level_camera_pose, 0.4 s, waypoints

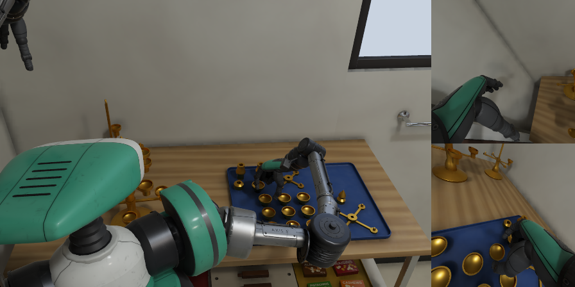R 170 901 998, -14 98 -15, -73 0 68, 36, tips 15 12 124, 15 82 125, 7 43 74, -10 40 66, -21 39 59. L -440 380 861, -9 99 8, 75 12 -65, 96, tips 15 12 123, 21 -106 124, 4 -106 125, -13 -107 122, -28 -104 102. Base. Camera 967, 1 58 81, 100 -1 0
R543725499486598485427500568036t500500500i500500500m500500500r500500500l500500500 L390595465491599508575512435096t500500500i500500500m500500500r500500500l500500500 B500500500

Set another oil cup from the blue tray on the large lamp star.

R542732499486598485427500568023t500507500i500493500m500501500
